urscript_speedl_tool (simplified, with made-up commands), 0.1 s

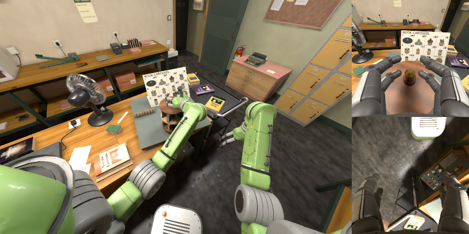R 319 572 307, 0 100 0, -98 0 17, 126, tips 18 -74 147, 18 74 147, -18 74 147, -18 -74 147. L -18 440 556, -42 33 85, 90 0 44, 39, tips 18 27 147, 18 -27 147, -18 -28 146, -18 27 147. Base. Head 10 48. Camera 790, 0 75 67, 100 0 0

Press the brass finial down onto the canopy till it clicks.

right: speedl(in_tool([0.000, 0.000, 0.000, 0.00, 0.00, 0.00]), a=5)
right: rq_move(0)
right: set_thumb([0.000, 0.000, 0.000])
right: set_index([0.000, 0.000, 0.000])
right: set_middle([0.000, 0.000, 0.000])
right: set_ring([0.000, 0.000, 0.000])
left: speedl(in_tool([0.001, -0.006, -0.005, 0.00, -0.68, -0.01]), a=5)
left: rq_move(176)
left: set_thumb([0.000, 0.000, 0.000])
left: set_index([0.000, 0.000, 0.000])
left: set_middle([0.000, 0.000, 0.000])
left: set_ring([0.000, 0.000, 0.000])
set_base([0.000, 0.000, 0.00])
set_head([0.00, 0.00])
